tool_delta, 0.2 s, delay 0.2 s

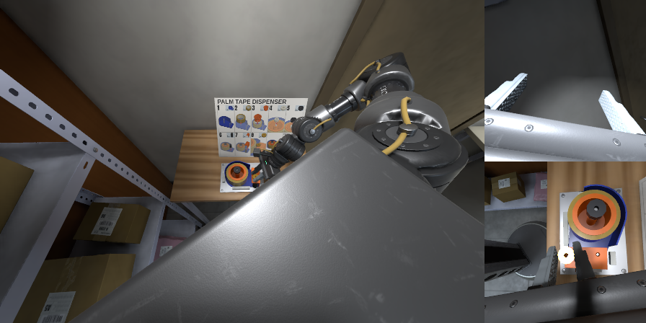R 54 626 291, -51 85 -11, -20 0 98, 24. L -4 -269 394, 46 2 89, 71 60 -38, 110. Base. Head -36 60. Camera 749, 0 87 50, 100 0 0

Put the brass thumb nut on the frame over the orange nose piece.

R489499511500500500477 L498498500500500500500 B500500500
